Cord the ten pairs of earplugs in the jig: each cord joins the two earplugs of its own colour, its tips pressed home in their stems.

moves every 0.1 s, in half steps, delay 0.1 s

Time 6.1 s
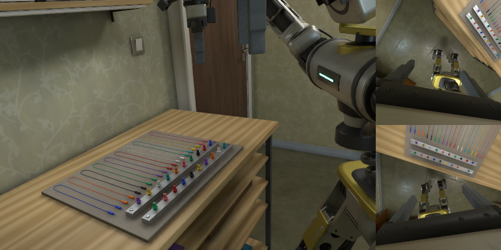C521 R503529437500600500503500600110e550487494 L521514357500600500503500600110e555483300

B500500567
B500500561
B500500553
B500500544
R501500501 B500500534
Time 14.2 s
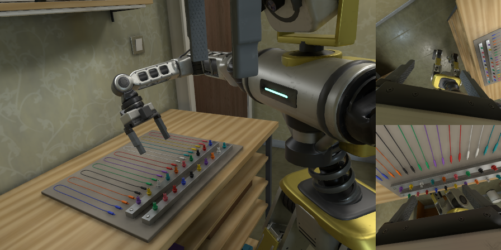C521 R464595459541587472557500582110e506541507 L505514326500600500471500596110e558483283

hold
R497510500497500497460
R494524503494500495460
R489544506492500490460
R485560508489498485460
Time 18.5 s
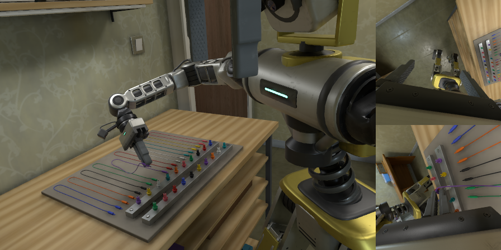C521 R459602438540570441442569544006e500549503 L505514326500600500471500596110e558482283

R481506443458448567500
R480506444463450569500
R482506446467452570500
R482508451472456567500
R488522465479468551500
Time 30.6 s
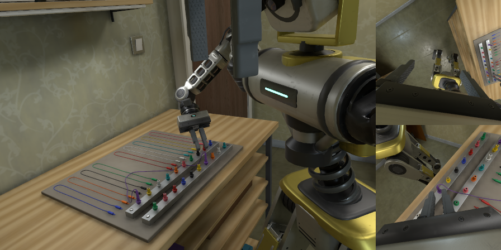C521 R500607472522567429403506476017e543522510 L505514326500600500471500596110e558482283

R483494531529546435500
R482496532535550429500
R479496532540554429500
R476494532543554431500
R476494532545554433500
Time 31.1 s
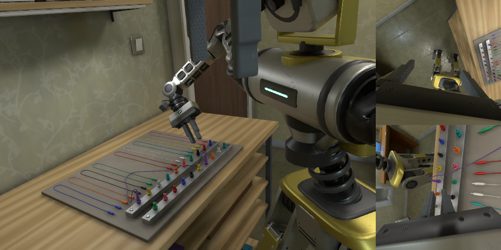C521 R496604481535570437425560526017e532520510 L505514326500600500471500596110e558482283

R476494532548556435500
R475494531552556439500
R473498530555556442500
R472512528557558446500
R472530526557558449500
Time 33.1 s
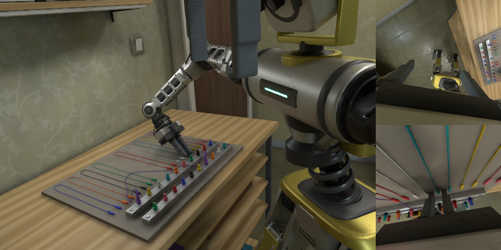C521 R487623493555574462556501583017e512537509 L505514326500600500471500596110e558482283

R500500500500500500483
hold
hold
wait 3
R500484500
R500464500499498501500
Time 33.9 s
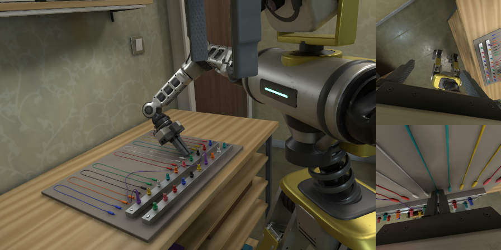C521 R487623493555574462556501583006e512537509 L505514326500600500471500596110e558482283

R499438499492492506500
R500418494479482511500
R496416486464468522500e530460503
R494430473451454534500e530472503
R489458458444448541500e521492503
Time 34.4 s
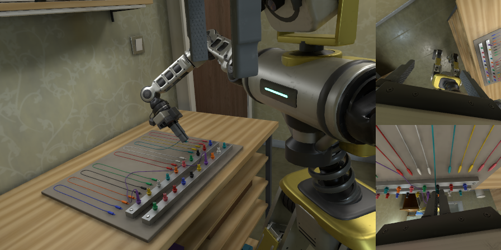C521 R486606491553574459542519589006e517526510 L505514326500600500471500596110e558482283

R485484448444446547500e511502502
R483500441446444551500
R481504440446446554500
R478506440449446556500
R478506440452446559500
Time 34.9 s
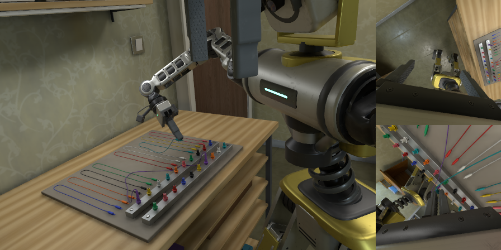C521 R482601477545571446477567570006e521526510 L505514326500600500471500596110e558483283

R478506437454448563500
R478506437455448565500
R475506438460448566500
R475506438463450569500
R476506440467452570500
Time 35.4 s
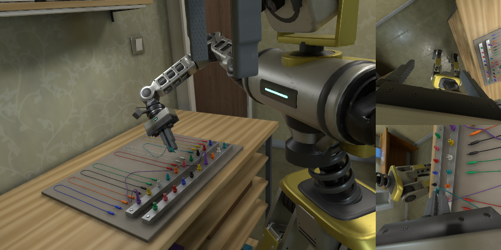C521 R476603460533569435416552513006e520530511 L505514326500600500471500596110e558483283

R479508446472456567500
R485522460479466551500
R490532475488478532500
R495532490494490516500
R499524499
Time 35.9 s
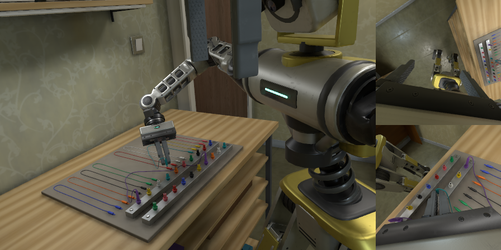C521 R471607447522567429404502473006e517534510 L505514326500600500471500596110e558483283

R500514500
hold
hold
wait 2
R500504503
R500510503
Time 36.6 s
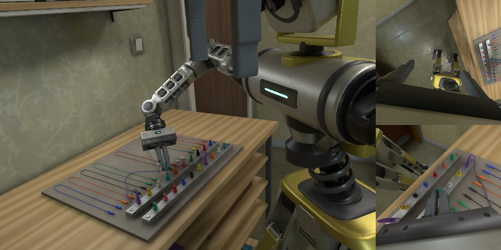C521 R471611447521567429404500472006e515535510 L505514326500600500471500596110e558483283

R500514500
R500516500
R500518500
R500522500
R500520500
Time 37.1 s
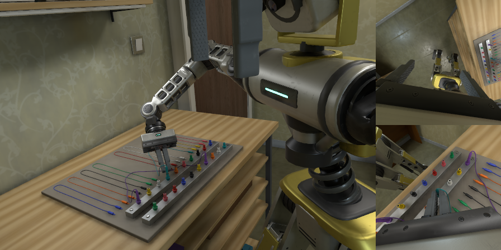C521 R471613447521566428404500472006e514536510 L505514326500600500471500596110e558483283

hold
hold
hold
R500506500
R500502500504500501511
hold
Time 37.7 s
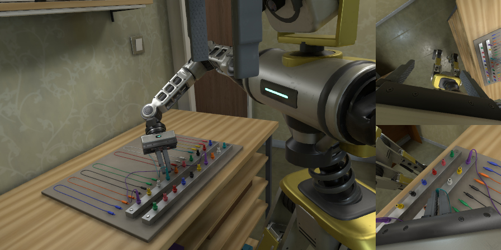C521 R471614447521566428404500472006e514537510 L505514326500600500471500596110e558483283

hold
hold
R499498501
R496488510
R495474520501502499500
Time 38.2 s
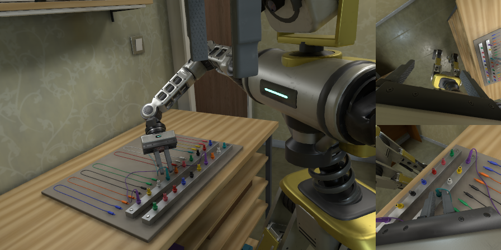C521 R471614448521567429404500472017e514536510 L505514326500600500471500596110e558483283

R496460529503504494500
R499456534505510486500
R508468542512524465500
R515484549521536444500
R523494558529546432500
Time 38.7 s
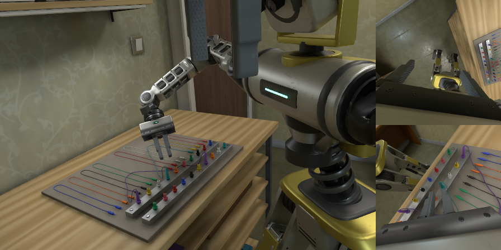C521 R471605456523568430403514482017e518532511 L505514326500600500471500596110e558483283

R525496565535550429500
R525494568539552430500
R525494568543554431500
R525494565546554434500
R523494564548554435500
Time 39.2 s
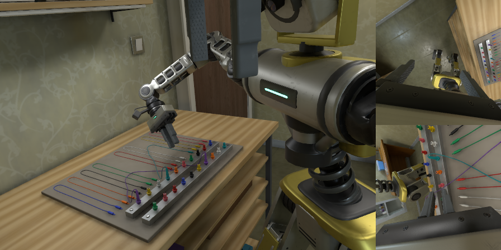C521 R478603475538570440443569544017e519529510 L505514326500600500471500596110e558483283

R520494564551556438500
R520500564555556442500
R519512563557556446500
R517528559557558449500
R515548552557556452500
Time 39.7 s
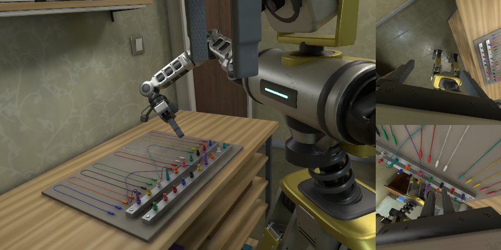C521 R483604493550573453516546587017e518527510 L505514326500600500471500596110e558483283

R512558543556552459500
R507548528542538471500
R502530515526524483500
R500514506514512494500
hold
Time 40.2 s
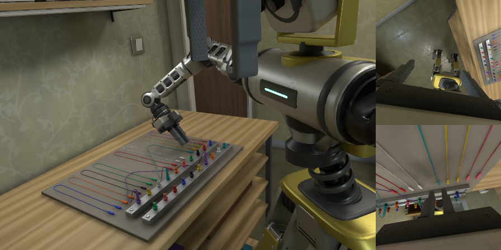C521 R486616501555574462556501583017e513534509 L505514326500600500471500596110e558483283

hold
R500500500500500500500
R501504499
R514518491
R528532484500498500500
R525534487
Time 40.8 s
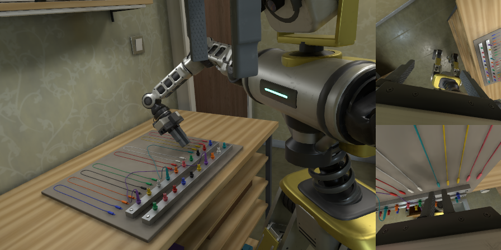C521 R487617500555574462556500583017e513534509 L505514326500600500471500596110e558483283

R512528492
R504516496
hold
hold
R500500500500500500483
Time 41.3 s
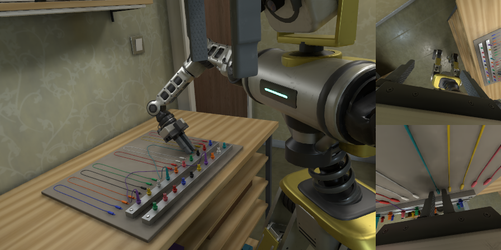C521 R490623498555574463556500583017e513534509 L505514326500600500471500596110e558483283

hold
R500500500
hold
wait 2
R500484500
R500464500499498501500
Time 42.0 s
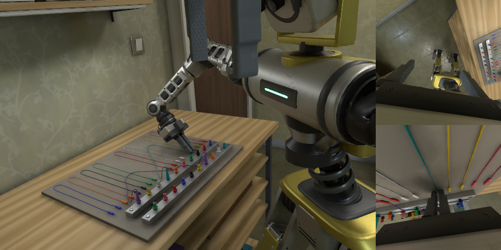C521 R491623498555574463556500583006e513534509 L505514326500600500471500596110e558483283

R501438501490492505500
R504420501479484511500e536454502
R514418502466468523500e541452502
R526428501451454534500e548454500
R535456500444448541500
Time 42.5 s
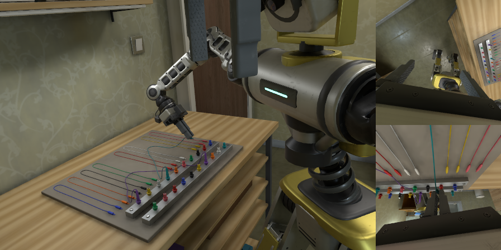C521 R492606499553574459542519589006e520524510 L505514326500600500471500596110e558482283

R541484499444446547500
R544500496445444550500
R544504496446444554500
R541506496449446556500
R541506496452446559500
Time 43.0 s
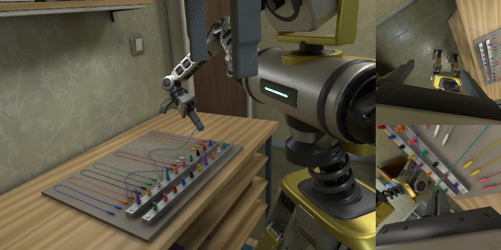C521 R503601498545571446478567570006e532517510 L505514326500600500471500596110e558482283

R539506495454446563500
R541506494457446566500
R538506494461448567500
R536506492463448569500
R534506493467450570500
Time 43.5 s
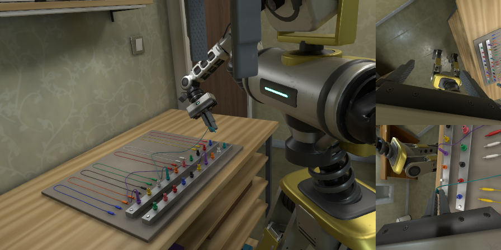C521 R514603497532569435416552514006e547519509 L505514326500600500471500596110e558482283

R529508491472454567500
R521520492480466549500
R512534495488478532500
R506532500494490516500
R501524501
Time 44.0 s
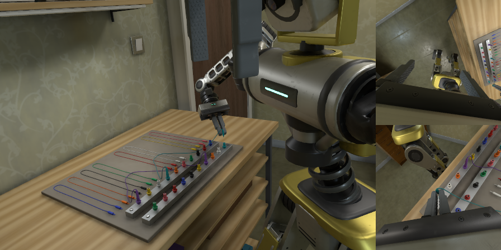C521 R521608495521567429404502473006e559525507 L505514326500600500471500596110e558482283

hold
R500504500
hold
R500500500
hold
R500504500
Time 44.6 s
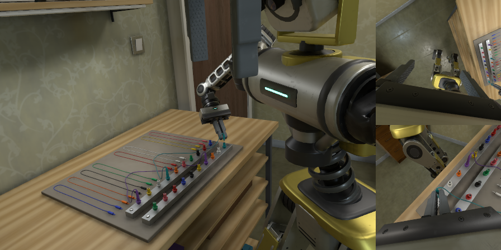C521 R521611495521567429404500472006e558527508 L505514326500600500471500596110e558482283

R500512500
R499516501
R499516501
R500518500
R500522500
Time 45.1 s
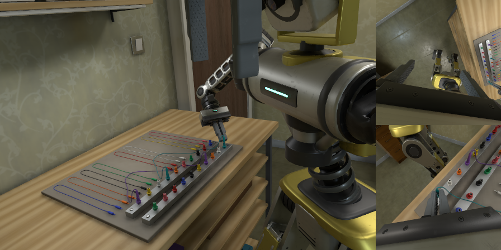C521 R521613495521566428404500472006e557529509 L505514326500600500471500596110e558482283

hold
hold
R499510501504500501500
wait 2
R500506500
R500502500504500501511
hold
